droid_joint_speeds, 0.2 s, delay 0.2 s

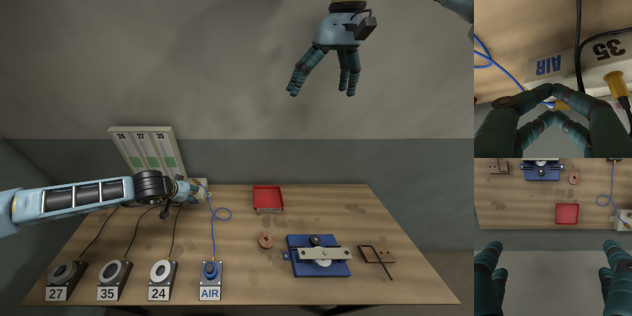R joints 140 13 -132 42 -40 110 109, 532 -203 457, 0 0 -100, 0 100 0, 112, tips 19 -66 131, 19 66 131, -19 66 131, -19 -66 131. L joints 89 60 -107 122 -130 52 145, 512 174 85, 54 -19 -82, 36 93 2, 0, tips 19 4 129, 19 -6 130, -19 -4 129, -19 6 129. Torso joints 721. Base. Camera 138 0 580, 75 -1 -66, -1 -100 0

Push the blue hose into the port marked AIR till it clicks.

[0.00, 0.00, 0.00, 0.00, 0.00, 0.00, 0.00, 0.00, 0.000, 0.000, 0.000, 0.000, 0.000, 0.000, 0.000, 0.000, 0.000, 0.000, 0.000, 0.000, 0.24, -0.31, 0.03, -0.14, 0.46, 0.37, -0.62, 0.84, 0.000, 0.000, 0.000, 0.000, 0.000, 0.000, 0.000, 0.000, 0.002, 0.000, 0.000, 0.000, 0.000, 0.000, 0.000, 0.00]
